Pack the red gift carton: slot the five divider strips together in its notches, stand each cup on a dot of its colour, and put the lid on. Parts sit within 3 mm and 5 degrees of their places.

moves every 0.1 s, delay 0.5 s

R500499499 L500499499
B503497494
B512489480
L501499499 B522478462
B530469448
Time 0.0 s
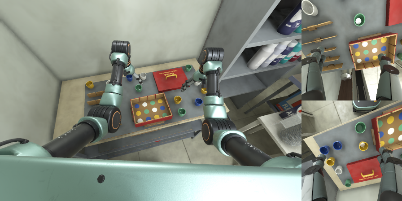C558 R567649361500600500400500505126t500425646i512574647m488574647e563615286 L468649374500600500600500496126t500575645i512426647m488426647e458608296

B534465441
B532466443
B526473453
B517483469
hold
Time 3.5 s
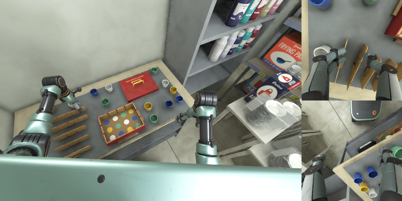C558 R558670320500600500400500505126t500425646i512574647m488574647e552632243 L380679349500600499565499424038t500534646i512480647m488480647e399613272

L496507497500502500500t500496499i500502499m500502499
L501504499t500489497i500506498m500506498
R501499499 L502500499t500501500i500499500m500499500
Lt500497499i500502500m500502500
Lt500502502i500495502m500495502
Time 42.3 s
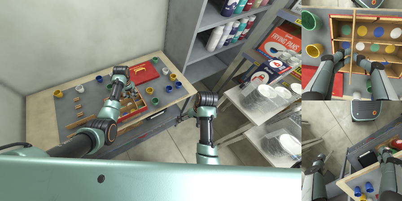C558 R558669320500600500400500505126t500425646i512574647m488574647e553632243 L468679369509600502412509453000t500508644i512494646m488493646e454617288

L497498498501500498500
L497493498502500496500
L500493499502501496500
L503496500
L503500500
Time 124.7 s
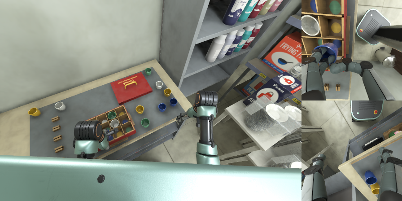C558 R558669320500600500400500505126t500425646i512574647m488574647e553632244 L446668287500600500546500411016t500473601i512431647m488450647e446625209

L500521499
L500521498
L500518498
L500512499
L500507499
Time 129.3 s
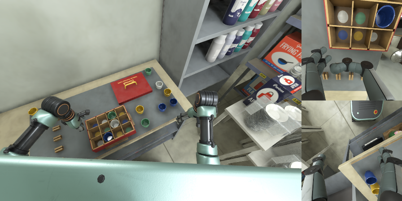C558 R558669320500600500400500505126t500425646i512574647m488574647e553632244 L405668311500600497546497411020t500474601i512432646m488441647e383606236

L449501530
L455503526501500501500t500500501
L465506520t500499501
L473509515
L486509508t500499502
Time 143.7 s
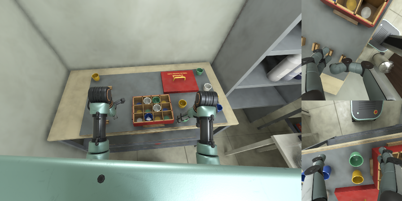C558 R558669320500600500400500505126t500425646i512574647m488574647e553632244 L451663325500600507546506411017t500474600i512438646m488441647e450632247

B494506515
Lt500500501 B495505514
B496505513
Lt500499501 B496505512
Lt500499502 B496504512
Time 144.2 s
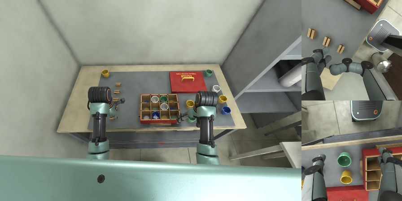C558 R558669320500600500400500505126t500425646i512574647m488574647e552632244 L451663326500600507546506411018t500474598i512438646m488441647e450632246

B496503510
B497503508
Lt500501498 B498503507
B498502506
B498501504
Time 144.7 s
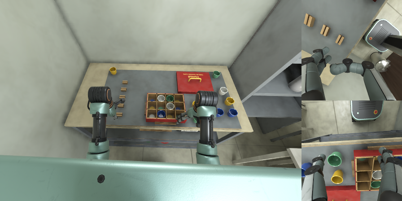C558 R558669320500600500400500505126t500425646i512574647m488574647e553632244 L451663326500600507546506411018t500474599i512438646m488441647e450632247

B499501502
hold
hold
hold
Lt500499501
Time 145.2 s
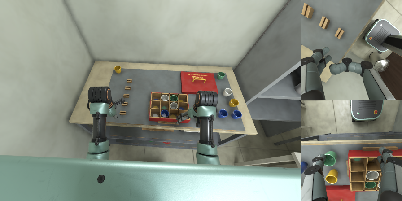C558 R558669320500600500400500505126t500425646i512574647m488574647e553632244 L451663326500600507546506411018t500474599i512438646m488441647e450632247

hold
Lt500499502
Lt500499502
Lt500500501
Lt500501498
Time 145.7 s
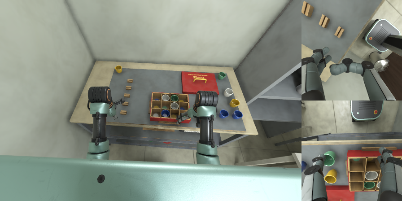C558 R558669320500600500400500505126t500425646i512574647m488574647e553632244 L451663325500600507546506411018t500475598i512438646m488441647e450632247

hold
Lt500501498
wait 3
Lt500500501
hold
Lt500499501
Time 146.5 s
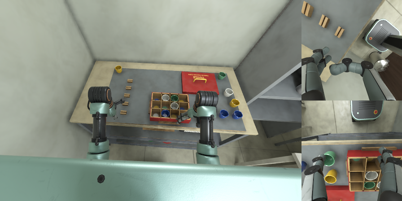C558 R558669320500600500400500505126t500425646i512574647m488574647e553632243 L451663325500600507546506411018t500474599i512438646m488441647e450632247

Lt500499501
R507498500500501500500t500508500i500492500m500492500 Lt500499502
R519495501500502500500t500512500i500488500m500488500 Lt500500501
R535494503500503500500t500511500i500489500m500489500 Lt500501498
R549495505500505500500t500504500i500501500m500501500
R556497505500506500500t500507502i500495501m500495501
R557498505500506500500t500499499i500496499m500496499
R557498505501506500500t500500499i500497499m500497499
R555499505501505500500t500499499
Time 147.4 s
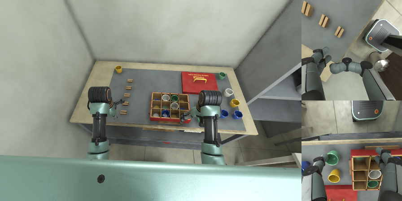C558 R564668321500600500400500507112t500434646i512564647m488564647e558632244 L451663325500600507546506411017t500474601i512438646m488441647e451632247

R556499505500505500500t500511501i500493501m500493501 Lt500500501
R556499506500506500500t500502500i500499500m500499500
R555499506500506500500t500504500i500496500m500496500 Lt500499501
R556498505500505500500t500496499i500503499m500503499 Lt500499502
R555498505501505499500
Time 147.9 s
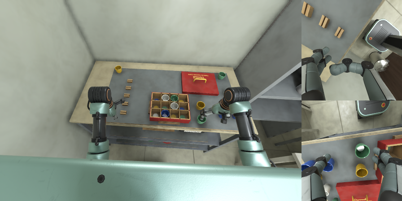C558 R593667324500600500401500517105t500438646i512560647m488560647e592625246 L450663325500600507546506411018t500474598i512438646m488441647e450632247

R554499505501506499500i500503500m500503500
R553501505500506499500 Lt500501498
R552502505500505499500
R544504505501504499500
R536507503501504499500
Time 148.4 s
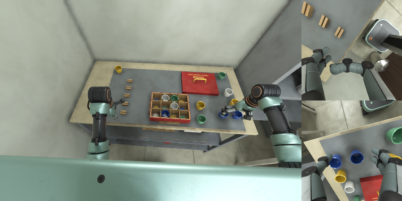C558 R621668327499600499404499526097t500443646i512556647m488556647e613611248 L450663325500600507546506411017t500474600i512438646m488441647e450632247

R522509501500503499500
R507508500
R500505499
R498502499 Lt500499501
hold
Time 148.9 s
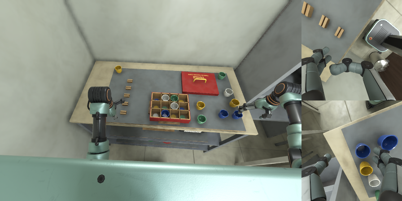C558 R651669330499600500407499537102t500440646i512560647m488560647e618603257 L450663325500600507546506411018t500475599i512438646m488441647e450632247

Lt500499502
Lt500499502
Lt500500501
Lt500501498
R497497499
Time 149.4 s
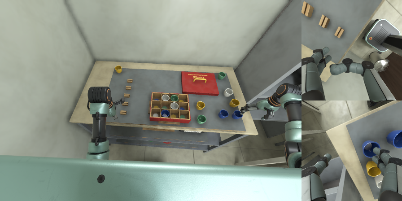C558 R656673330500600500408500538102t500440646i512559647m488559647e617603262 L450663325500600507546506411018t500474599i512438646m488441647e450632247

Lt500501498
R498498498
hold
hold
Rt500502500i500501500 Lt500500501
Rt500518502
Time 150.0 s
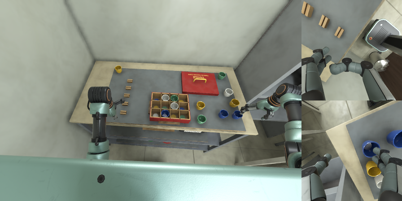C558 R655673331500600500408500538102t500440646i512559647m488559647e617603261 L450663325500600507546506411018t500474599i512438646m488441647e450632247

Rt500521502i500501500 Lt500499501
Rt500523501 Lt500499501
Rt500525496 Lt500499502
Rt500526493 Lt500500501
Rt500525491 Lt500501498
Rt500523488
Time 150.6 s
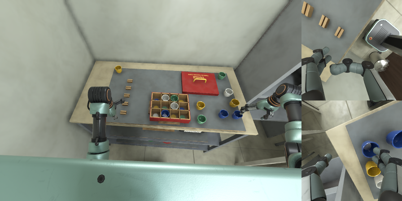C558 R655673330500600500408500538098t500445646i512560647m488559647e617603261 L450663325500600507546506411018t500474599i512438646m488441647e450632247

Rt500522486
Rt500520485
Rt500516488
Rt500513491
Rt500511493 Lt500500501
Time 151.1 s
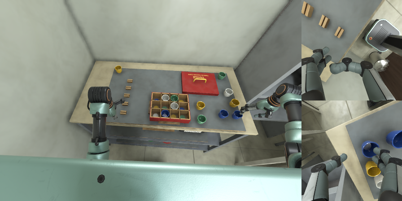C558 R655673330500600500408500538059t500484641i512560647m488559647e617603261 L450663325500600507546506411017t500474600i512438646m488441647e450632247

R499499499t500511492
R499505499t500511489 Lt500499501
R500512500t500508488 Lt500499502
R500517500t500505491
R499519500t500502495
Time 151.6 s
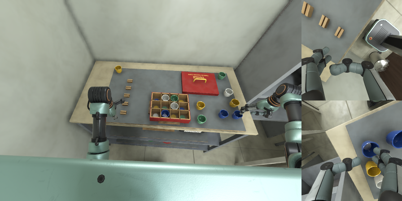C558 R655673330500600500408500538030t500513622i512560647m488559647e617603261 L450663325500600507546506411018t500475598i512438646m488441647e450632247

R498516499500500500500t500500497 Lt500501498
R499510499t500498498
R499505499t500498498
Rt500499497
Rt500500496
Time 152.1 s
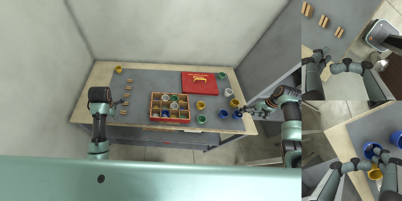C558 R655678331500600500408500538016t500527607i512560647m488559647e615604264 L450663325500600507546506411017t500474600i512438646m488441647e450632247

hold
Ri500505500m500492500
Rm500491500 Lt500499501
Rt500500501i500505500m500491500
R499498498i500505500 Lt500499502
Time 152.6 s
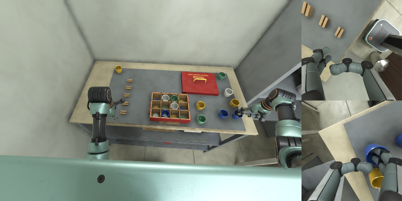C558 R655684331500600500408500538017t500526603i512560647m488559647e613604266 L450663325500600507546506411018t500475598i512438646m488441647e450632247

Rt500501502 Lt500499502
Rt500500501i500504500 Lt500500501
Rt500499498i500505499m500497500 Lt500501498
Ri500507498m500496500
Rt500499497i500507497m500495499 Lt500501498
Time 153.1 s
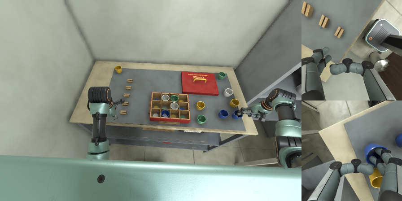C558 R655684331500600500408500538015t500526600i512565647m488551647e613604266 L450663325500600507546506411018t500474599i512438646m488441647e450632247

Ri500508497m500494500
Ri500508496m500492500
hold
Lt500500501
R499497499
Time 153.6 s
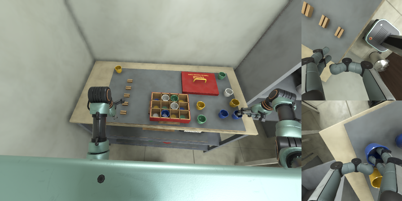C558 R655683330500600500408500538017t500526599i512568647m488551647e613604266 L450663325500600507546506411018t500474599i512438646m488441647e450632247

R499490499 Lt500499501
R499480499 Lt500499501
R496469499 Lt500499502
R490461500 Lt500500501
R475463502 Lt500501498
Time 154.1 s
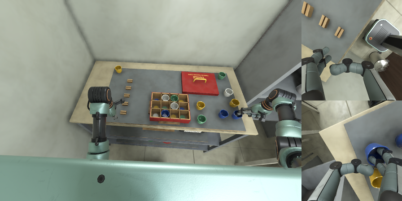C558 R655684330500600500408500538017t500525598i512569646m488550646e613604266 L450663325500600507546506411018t500474599i512438646m488441647e450632247

R459471505
R449481507
R446488507
R446494507
R446497507
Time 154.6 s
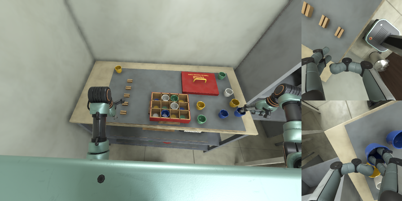C558 R653672331500600500408500538017t500525598i512569646m488550646e617603260 L450663325500600507546506411017t500474601i512438646m488441647e450632247

R444498507 Lt500500501
R445499507 Lt500499501
R446499507 Lt500499501
R444499508 Lt500499502
R446499507
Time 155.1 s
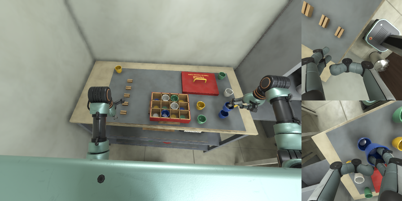C558 R631663334501600500408500538017t500525598i512569646m488550646e612609257 L450663325500600507546506411018t500475598i512438646m488441647e450632247

R446499507
R447501507 Lt500501498
R449502507
R459505505
R469509503
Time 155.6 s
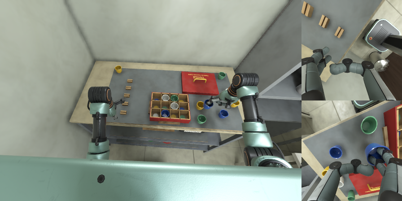C558 R599663339500600500408500539017t500525598i512569646m488550646e593621262 L450663325500600507546506411017t500474600i512438646m488441647e450632247

R485510501
R496508499
R501505498
Lt500499501
hold
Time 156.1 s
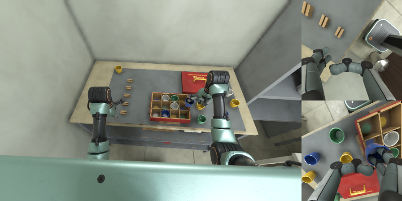C558 R573664343500600500408500539017t500525598i512569646m488550646e569626267 L451663325500600507546506411018t500474599i512438646m488441647e451632246

Lt500499502
Lt500499502
Lt500500501
R501499499 Lt500501498
hold
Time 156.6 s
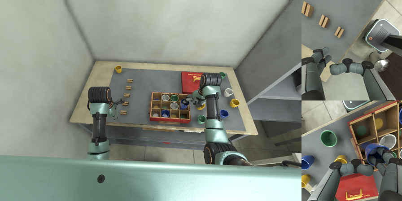C558 R568668344500600500408500538017t500525598i512569646m488550646e564627266 L450663325500600507546506411018t500474599i512438646m488441647e450632247

Lt500501498
hold
hold
hold
R501505499501500500500 Lt500500501
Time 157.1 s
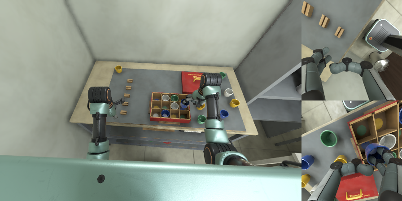C558 R569668344500600500408500538017t500525598i512569646m488550646e565627266 L451663325500600507546506411017t500473601i512438646m488441647e450632246

R502512500502500500500
R502519499 Lt500499501
R501522499 Lt500499501
R500521499 Lt500499502
R499518499 Lt500500501
R499512499 Lt500501498
R500508499
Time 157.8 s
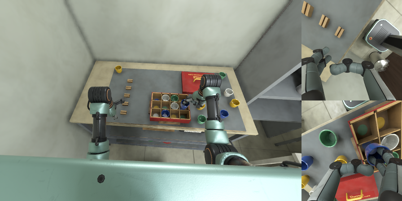C558 R569671344500600501408500539017t500525598i512569646m488550646e565627265 L451663325500600507546506411018t500474599i512438646m488441647e450632247

R500503499
hold
hold
hold
Rt500500501i500493501m500510500 Lt500500501
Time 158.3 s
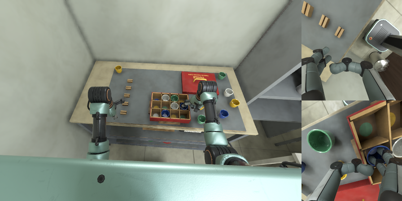C558 R570682344500600501408500538017t500525598i512569646m488550646e565627264 L451663325500600507546506411017t500474600i512438646m488441647e450632246

Rm500512499
Rt500501502m500515498 Lt500499501
Rt500501502m500507499 Lt500499502
Rt500501502m500499501
Rm500496501
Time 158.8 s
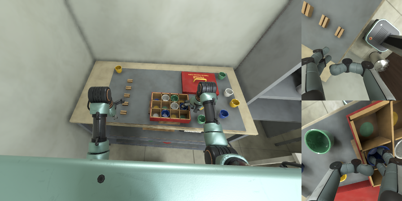C558 R570683344500600501408500538017t500525598i512569646m488551646e565627264 L451663325500600507546506411018t500474598i512438646m488441647e450632247

Rt500499498m500496501 Lt500501498
hold
hold
hold
hold
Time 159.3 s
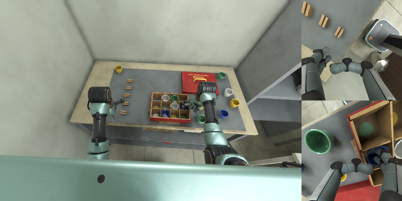C558 R570683344500600501408499538019t500526601i512562647m488563646e565627264 L451663325500600507546506411017t500474601i512438646m488441647e450632247

hold
R500488499t500500501
R502477499t500501501 Lt500499501
R511470499t500501501
R523469499500502500500t500501501 Lt500499502
R536475499500508501500t500501502 Lt500499502
R543486499500515501500t500500501 Lt500500501
R547492499499522500500t500499498 Lt500501498
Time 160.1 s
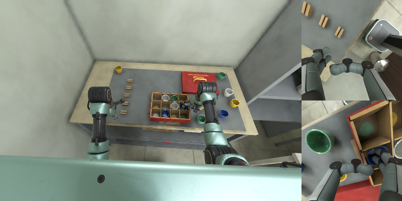C558 R570681344500600501408500538019t500525599i512562647m488560646e565627264 L451663325500600507546506411018t500474599i512438646m488441647e450632247

R547495499499528500500
R547497499500530500500 Lt500501498
R546498499500529500500
R547499499500530500500
R546499499500530500500
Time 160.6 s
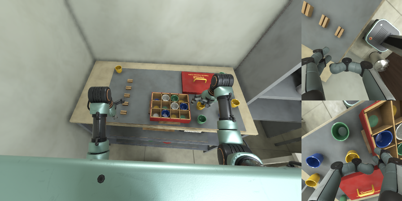C558 R584668344500600502413499549017t500527601i512562647m488560646e579625265 L451663325500600507546506411017t500473601i512438646m488441647e450632247

R547500499500530500500t500500501 Lt500500501
R546500500500530500500
R546501499500530499500t500501501 Lt500499501
R544502499500529499500t500501502 Lt500499501
R537505499500525499500 Lt500499502
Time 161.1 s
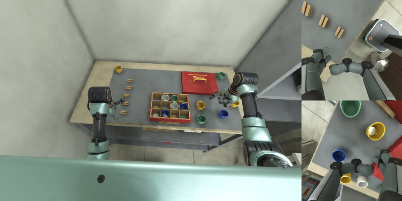C558 R609667344500600500450499587018t500526598i512562647m488560646e597617265 L450663325500600507546506411018t500474598i512438646m488441647e450632247

R528508499500519500500 Lt500500501
R515509499501510500500t500499498 Lt500501498
R505507499501503499500
R499504498
hold
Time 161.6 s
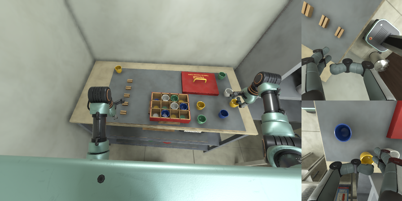C558 R635668344500600500504500600018t500526600i512562647m488560646e607608269 L450663325500600507546506411017t500474600i512438646m488441647e450632247

hold
R499498500500500500500
Lt500500501
Rt500500501
Rt500501501 Lt500499501
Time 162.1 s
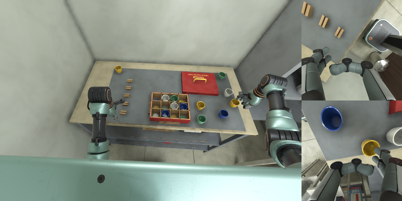C558 R643673344500600500522500598018t500526599i512562647m488560646e608605272 L450663325500600507546506411018t500474598i512438646m488441647e450632246

Rt500501502 Lt500499502
R498498498t500501502
R498498498t500500501
Rt500499498 Lt500501498
hold
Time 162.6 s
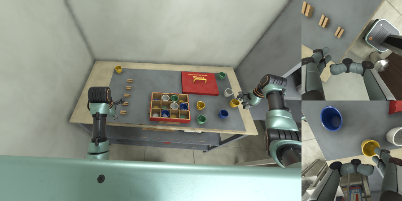C558 R643673344500600500522500598018t500526599i512562647m488560646e608605272 L450663325500600507546506411018t500474599i512438646m488441647e450632246

Rt500499498
hold
R498502499
R497509499
R497515499t500500501
R498519499t500501501 Lt500499501
R499517499t500501501
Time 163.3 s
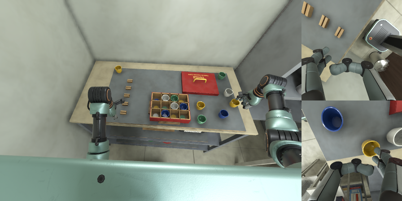C558 R642673344500600500522500598018t500526599i512562647m488560646e608605272 L450663325500600507546506411018t500474599i512438646m488441647e450632246

R499514499t500501501 Lt500499502
R499507499t500501502 Lt500499502
Rt500500501 Lt500500501
R499499498t500499498 Lt500501498
hold
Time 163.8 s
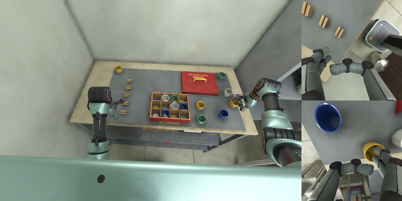C558 R642680344500600500522500598018t500526599i512562647m488560646e606606274 L450663325500600507546506411018t500474599i512438646m488441647e450632247

Lt500501498
Ri500503500m500490500
Ri500505500
hold
Rt500500501m500496500 Lt500500501
